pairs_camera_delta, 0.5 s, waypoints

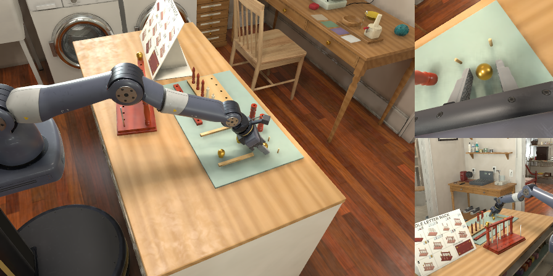R 207 30 1200, 60 48 64, 17 70 -69, 42. Base. Camera 891, 4 -70 -71

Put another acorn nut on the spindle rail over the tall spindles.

position x=+0 y=+0 z=+0 grip=-40 | base forward=+0 left=+1 turn_left=+0.0
